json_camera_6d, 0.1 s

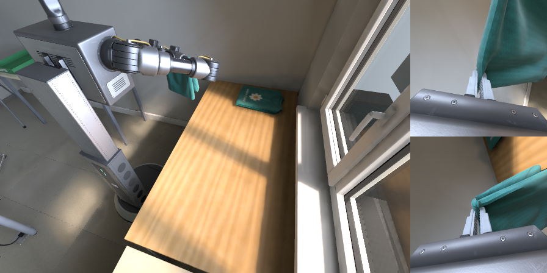R -134 -515 1200, 55 -28 79, -22 86 46, 8. L -282 -592 1275, 55 -28 79, -22 86 46, 7. Base. Camera 963, -3 -66 -75
{"right": {"position": [-0.134, -0.515, 1.200], "rotation": [0.807, 0.426, -0.410, -0.220, 0.860, 0.460], "gripper": 0.008}, "left": {"position": [-0.282, -0.592, 1.275], "rotation": [0.808, 0.423, -0.409, -0.219, 0.862, 0.458], "gripper": 0.007}, "base": [0.000, 0.000, 0.000]}

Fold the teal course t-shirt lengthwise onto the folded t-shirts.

{"right": {"position": [-0.134, -0.514, 1.199], "rotation": [0.807, 0.425, -0.410, -0.219, 0.860, 0.461], "gripper": 0.008}, "left": {"position": [-0.281, -0.592, 1.274], "rotation": [0.809, 0.421, -0.410, -0.216, 0.862, 0.458], "gripper": 0.005}, "base": [0.000, 0.000, 0.093]}
